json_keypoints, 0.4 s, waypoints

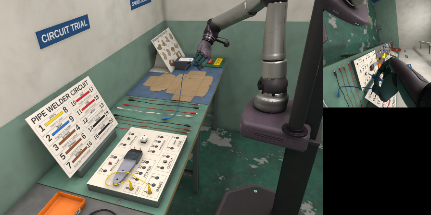R 422 -30 1107, 49 32 -81, -54 84 1, 0, tips 18 35 106, 19 55 108, 6 44 63, -10 43 56, -22 42 51. Base. Camera -59 1083 1591, 46 -73 -50, -86 -50 -7
{"arm": {"points": [363.3, -68.7, 1204.3, 427.0, -38.6, 1106.6, 416.2, -21.8, 1106.9], "thumb": [18.0, 35.0, 105.7], "index": [18.7, 54.9, 107.6], "middle": [6.5, 44.5, 62.9], "ring": [-10.5, 43.2, 56.1], "little": [-22.0, 41.6, 50.9]}, "base": [0.0, 0.0, 0.000]}

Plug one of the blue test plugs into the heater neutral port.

{"arm": {"points": [418.5, -71.0, 1215.4, 495.1, -26.8, 1133.7, 483.3, -10.6, 1133.8], "thumb": [18.1, 38.0, 104.7], "index": [19.7, 52.8, 106.6], "middle": [6.5, 44.5, 63.9], "ring": [-10.7, 43.4, 55.9], "little": [-21.6, 41.7, 51.4]}, "base": [0.1, -0.1, 0.000]}
